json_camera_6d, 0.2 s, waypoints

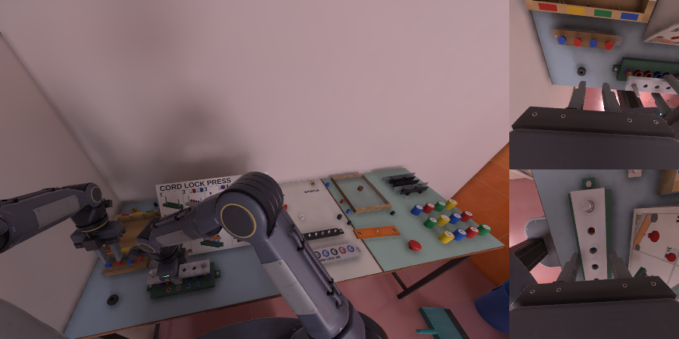R -251 338 610, 0 77 64, -18 -63 76, 52. L -445 274 571, 4 91 42, 98 -11 14, 28. Base. Camera 735, 0 -77 -64
{"right": {"position": [-0.251, 0.338, 0.610], "rotation": [-0.984, 0.115, -0.138, -0.180, -0.627, 0.758], "gripper": 0.052}, "left": {"position": [-0.445, 0.274, 0.571], "rotation": [-0.175, -0.407, 0.897, 0.984, -0.114, 0.140], "gripper": 0.028}, "base": [0.000, 0.000, 0.000]}

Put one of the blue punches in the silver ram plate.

{"right": {"position": [-0.246, 0.325, 0.602], "rotation": [-0.984, 0.115, -0.138, -0.180, -0.627, 0.758], "gripper": 0.052}, "left": {"position": [-0.446, 0.271, 0.571], "rotation": [-0.225, -0.412, 0.883, 0.973, -0.146, 0.180], "gripper": 0.031}, "base": [0.000, 0.000, 0.000]}
